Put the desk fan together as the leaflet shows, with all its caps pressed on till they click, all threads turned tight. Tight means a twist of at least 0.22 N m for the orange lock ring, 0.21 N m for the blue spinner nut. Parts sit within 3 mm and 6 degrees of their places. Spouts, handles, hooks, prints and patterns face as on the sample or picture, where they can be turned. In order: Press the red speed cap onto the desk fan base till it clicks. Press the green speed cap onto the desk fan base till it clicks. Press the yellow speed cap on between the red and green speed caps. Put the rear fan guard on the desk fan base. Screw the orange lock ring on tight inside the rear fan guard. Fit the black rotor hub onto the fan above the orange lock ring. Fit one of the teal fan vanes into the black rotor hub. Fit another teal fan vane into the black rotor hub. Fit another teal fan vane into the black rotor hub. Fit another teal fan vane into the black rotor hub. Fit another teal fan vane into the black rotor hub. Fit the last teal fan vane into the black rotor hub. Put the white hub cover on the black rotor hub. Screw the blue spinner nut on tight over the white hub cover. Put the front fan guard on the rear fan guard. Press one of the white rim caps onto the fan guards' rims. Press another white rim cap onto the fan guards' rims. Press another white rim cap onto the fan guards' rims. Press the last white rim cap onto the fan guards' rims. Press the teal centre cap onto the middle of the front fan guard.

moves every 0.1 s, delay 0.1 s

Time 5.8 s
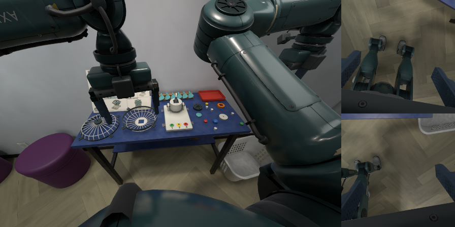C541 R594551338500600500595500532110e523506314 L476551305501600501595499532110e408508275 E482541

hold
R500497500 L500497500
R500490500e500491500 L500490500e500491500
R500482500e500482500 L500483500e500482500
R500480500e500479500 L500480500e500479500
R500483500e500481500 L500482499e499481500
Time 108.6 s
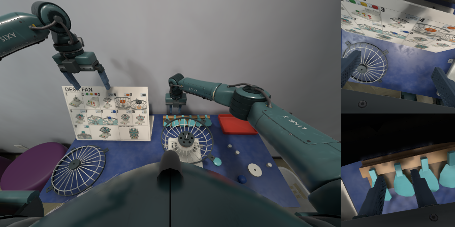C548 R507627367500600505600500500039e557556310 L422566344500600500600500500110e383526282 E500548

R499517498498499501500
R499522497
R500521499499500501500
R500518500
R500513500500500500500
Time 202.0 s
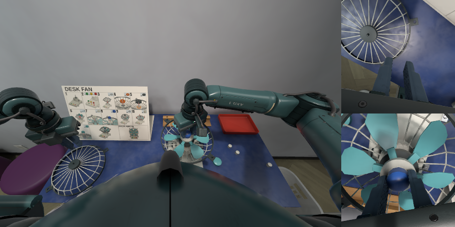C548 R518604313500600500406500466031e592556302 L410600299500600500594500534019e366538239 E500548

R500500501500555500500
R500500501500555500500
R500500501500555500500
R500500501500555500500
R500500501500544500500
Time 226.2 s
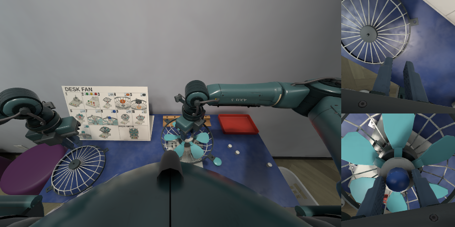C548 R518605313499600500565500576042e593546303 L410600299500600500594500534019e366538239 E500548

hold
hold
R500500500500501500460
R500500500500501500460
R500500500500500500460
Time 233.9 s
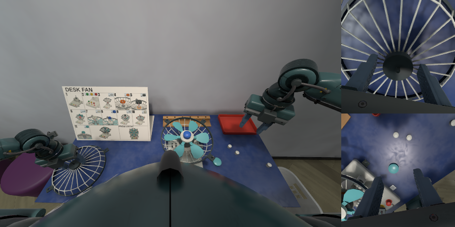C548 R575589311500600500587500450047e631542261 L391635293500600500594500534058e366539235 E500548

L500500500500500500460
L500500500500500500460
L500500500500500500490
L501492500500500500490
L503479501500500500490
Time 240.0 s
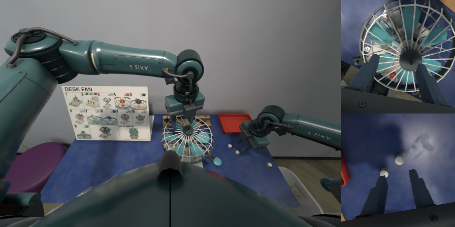C548 R586630312500600499507499400034e631551256 L508583313501600500594499534057e436525310 E500548

R502510500501507500500 L437497498
L437501497499500501500
R500500500500500500500 L437505497e442503472
L437508497
L437509497
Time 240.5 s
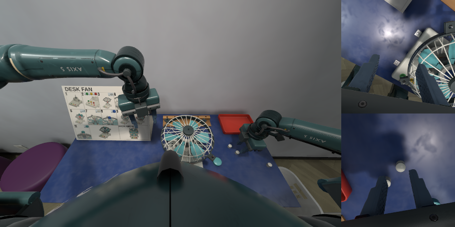C548 R587633312500600500498500400034e631552256 L474583312501600500594499534057e403525299 E500548

L438510497
L445509498
L454507498
L466505498
L477504500
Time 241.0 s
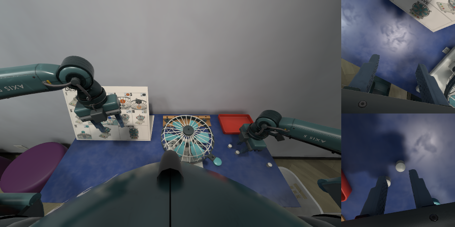C548 R587633312500600500498500400034e631552256 L444587310501600500594499534057e379531277 E500548

L489502500
L497501500
hold
hold
R501508498
R501517496
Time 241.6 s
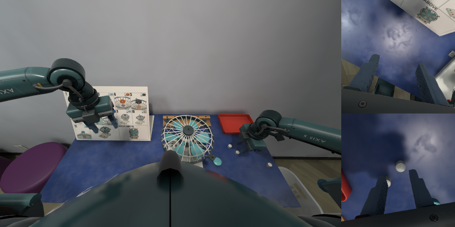C548 R587634312500600500498500400034e631552256 L440588310500600500594500534057e376532272 E500548

R501521496
R501521498
R501518499
R500514500
R500508500
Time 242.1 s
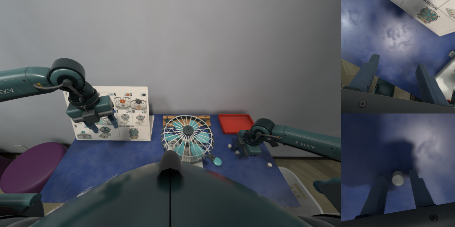C548 R588644311500600500498500400034e630556257 L440588310500600500594500534057e376532272 E500548

hold
hold
R500499500500500500466
hold
hold
hold
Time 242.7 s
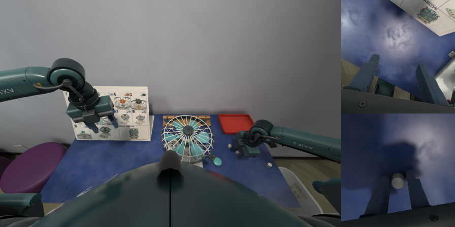C548 R588646311500600500498500400022e629557258 L440588310500600500594500534057e376532272 E500548

hold
hold
R500498500
R500487500
R498474502500501500500
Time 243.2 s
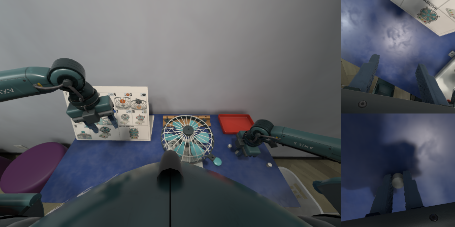C548 R588644311500600500498500400016e629557258 L440588310500600500594500534057e376532272 E500548

R491460505500503500500e503486501
R482450509500505500500
R474449514499508500500
R467452517499510500500
R462455518500511500500
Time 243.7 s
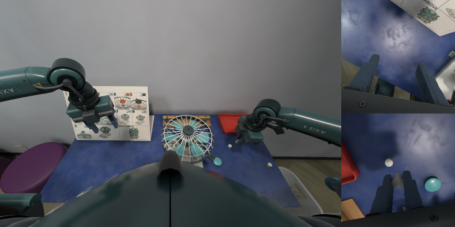C548 R579620316500600500488500401016e630551260 L440588310500600500594500534057e376532272 E500548

R459458518500512500500
R455461519500513500500
R452465519500513500500
R449470517500513500500e466497544
R447475516500513500500e461494543
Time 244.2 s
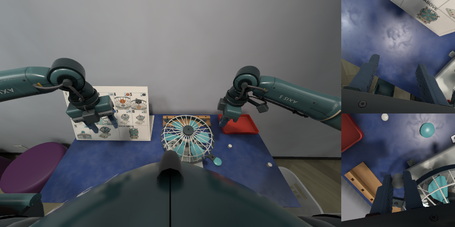C548 R554598325500600500465500406016e618553281 L440588310500600500594500534057e376532272 E500548

R444481514500513500500
R441487513500514500500e453492537
R440492512500514500500e450488533
R439496511501513500500e447491528
R439502509501512500500 L500500500
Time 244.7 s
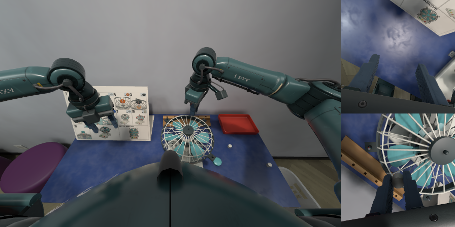C548 R522590333500600499442499419016e593548303 L440588310500600500594500534057e376532272 E500548

R442508509501512501500
R453517507501510501500
R466525504501507501500
R482525502
R495520501
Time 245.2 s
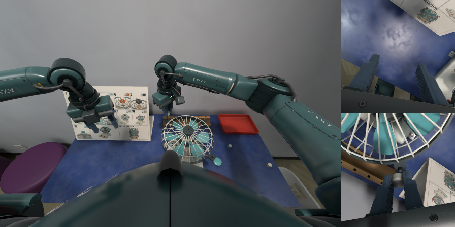C548 R496598336500600500428500430016e567550310 L440588310500600500594500534057e376532272 E500548

R500511501500500500500
R501504500
hold
hold
R501500500
R501501499
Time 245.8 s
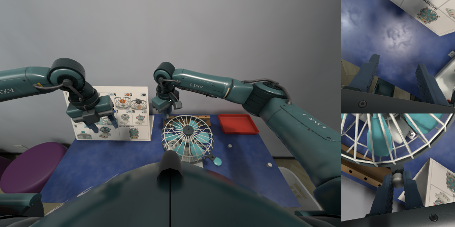C548 R496602336500600500428500431016e566553310 L440588310500600500594500534057e376532272 E500548

R502502498
R501504499
R500505500
R500506500
R500506500
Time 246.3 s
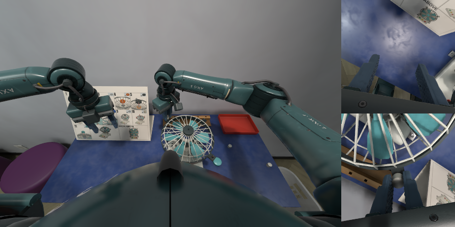C548 R496604336500600500428500431016e566553310 L440588310500600500594500534057e376532272 E500548

R500505500
R501506500
R501506500
R501506500
R501507500
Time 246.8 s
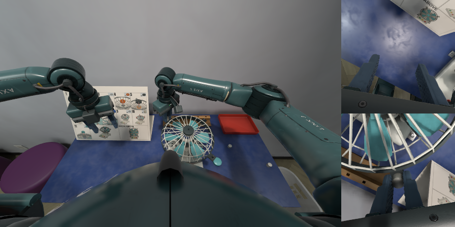C548 R496607336500600500428500430016e567555309 L440588310500600500594500534057e376532272 E500548

R501509500
R501512500
R501514500
R501516500
R501519500
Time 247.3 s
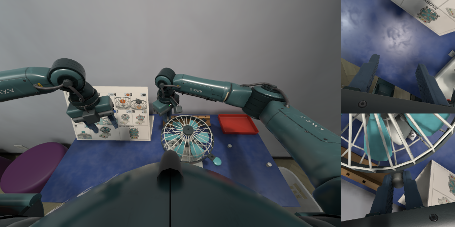C548 R496607337500600501428500430016e566555310 L440588310500600500594500534057e376532272 E500548

R502520500
R501501501499500500500
hold
hold
hold
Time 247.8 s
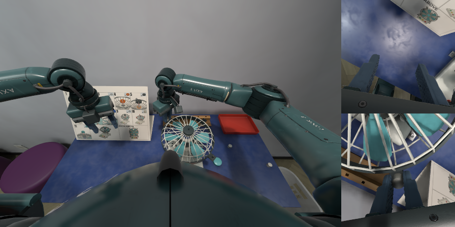C548 R496607336499600500428499430016e567555309 L440588310500600500594500534057e376532272 E500548

hold
hold
R501500500500500499518
hold
hold
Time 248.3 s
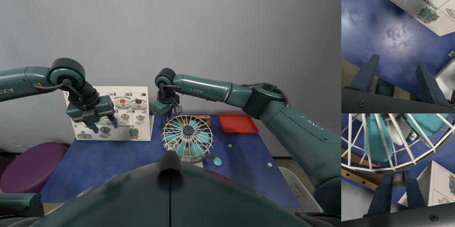C548 R496607336500600500428500430025e567555309 L440588310500600500594500534057e376532272 E500548

hold
hold
hold
R501495500
R501484500
R507473501
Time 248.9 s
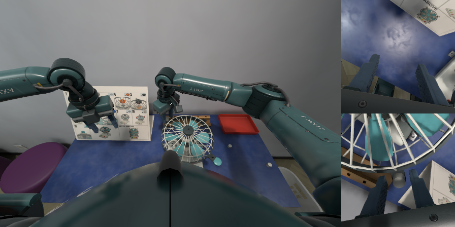C548 R496605336500600500428500430034e567555309 L440588310500600500594500534057e376532272 E500548

R522466503500499500500
R538467505499498500500
R551475506499498500500
R559487505500497500500
R561498503500496500500
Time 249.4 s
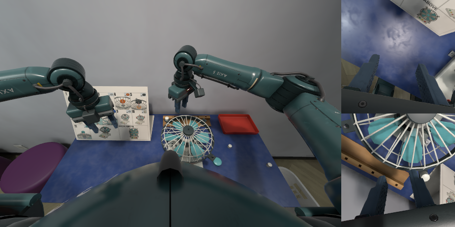C548 R515590338500600500430500428034e580547308 L440588310500600500594500534057e376532272 E500548

R560508499499496500500
R559517495499496499500
R556524492500495499500
R551531488500495500500
R547536484500495500500
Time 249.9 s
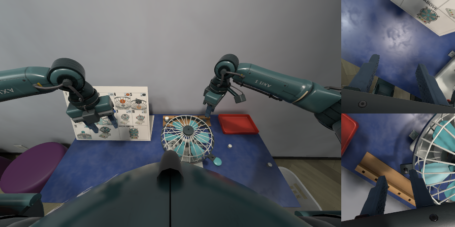C548 R548598336500600500437500423034e606549294 L440588310500600500594500534057e376532272 E500548

R544539482500495500500
R542542481500496500500
R539543480500496499500
R536542480500495499500
R531538482500496500500
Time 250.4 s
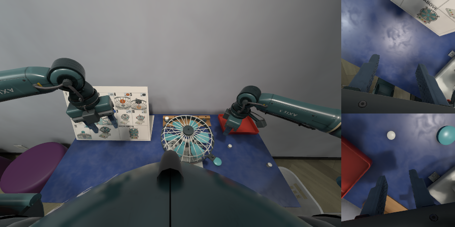C548 R571621326501600500444500417034e622554275 L440588310500600500594500534057e376532272 E500548

R525531484500497500500
R518522489500498500500
R510513494
R504506498500499500500
hold
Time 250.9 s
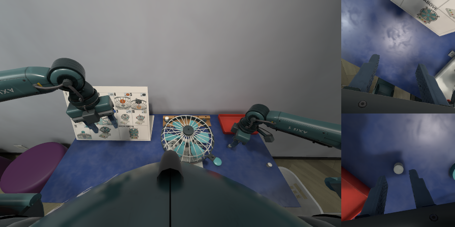C548 R582634319501600500448500415034e627555265 L440588310500600500594500534057e376532272 E500548

R500500500
hold
R500503500
R499511500
R498518500
R498521500499500501500
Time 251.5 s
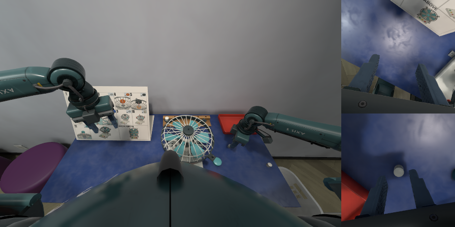C548 R581637319501600500448500414034e627556265 L440588310500600500594500534057e376532272 E500548

R499520500
R500516500500500500500
R500511500
hold
hold
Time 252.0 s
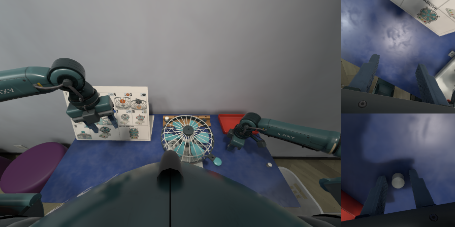C548 R581646319500600499448499414034e625560267 L440588310500600500594500534057e376532272 E500548

hold
R500500500500500500465
hold
hold
hold
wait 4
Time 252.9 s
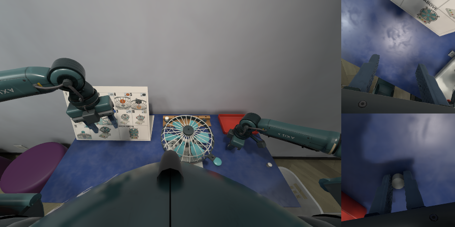C548 R581646319500600499448499414017e625560267 L440588310500600500594500534057e376532272 E500548

R500495501
R499484501
R496470502500497500500
R489457504500489500500
R481449508500482500500e499483511
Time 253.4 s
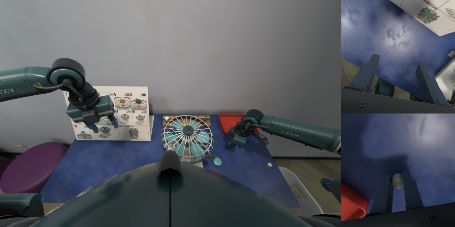C548 R580639320500600500450500413017e626557266 L440588310500600500594500534057e376532272 E500548

R474449510500475500500e494486518
R468451512500470500500
R465454514499467500500
R462456516499465500500
R460459517500462500500
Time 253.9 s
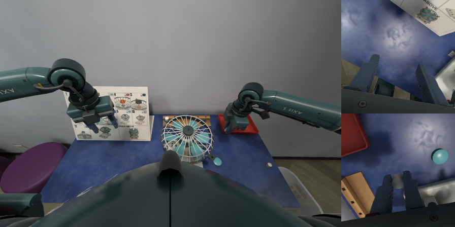C548 R565611326500600500497500400017e622551276 L440588310500600500594500534057e376532272 E500548

R460465516500462500500
R462475515500465500500
R468487513500470501500
R478504509500479501500
R487517505501487500500
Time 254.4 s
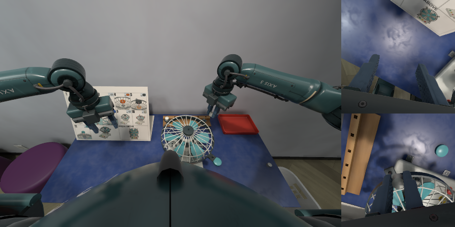C548 R544595334501600499560499420017e607547293 L440588310500600500594500534057e376532272 E500548

R494520502501494500500
R499516501
hold
R501502500
hold
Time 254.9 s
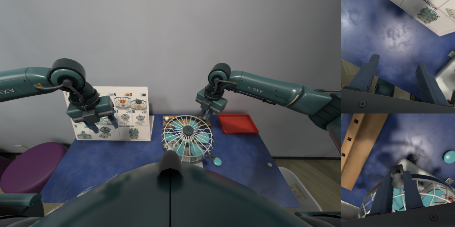C548 R541602335500600500570500428017e604550295 L440588310500600500594500534057e376532272 E500548

hold
R500501500
R500502501
R500503501
R500504500
R500505500
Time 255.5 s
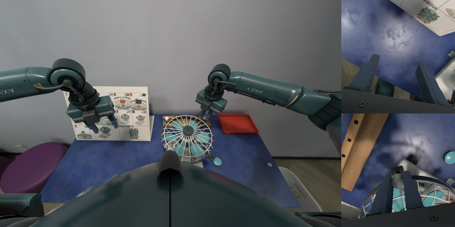C548 R541603336500600500569500428017e604551295 L440588310500600500594500534057e376532272 E500548

R500506500
R500506500
R500506500
R500505500
R500505500
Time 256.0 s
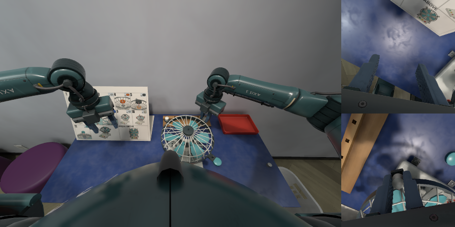C548 R541607336500600500569500428017e604552295 L440588310500600500594500534057e376532272 E500548

R500505500
R500508500
R500510500
R500513500
R501515500
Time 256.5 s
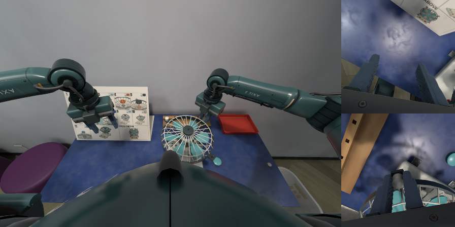C548 R541607336500600501569500428017e604553295 L440588310500600500594500534057e376532272 E500548

R501517499
R500519499
hold
R500501501499500500500
hold
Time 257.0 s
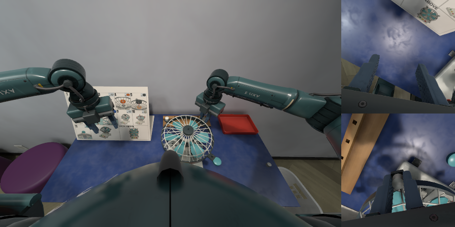C548 R541607337500600501569501428017e604553296 L440588310500600500594500534057e376532273 E500548

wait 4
R500500501
hold
hold
hold
R500500500
hold
hold
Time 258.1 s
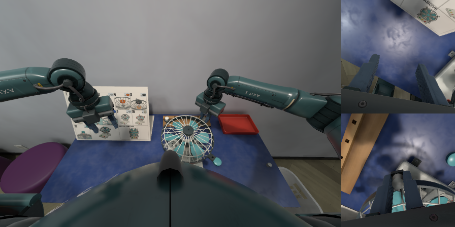C548 R541607336500600501569500428017e604553295 L440588310500600500594500534057e376532272 E500548

hold
R500500500500500500517
R500501500
R500501500499500500500
hold
hold
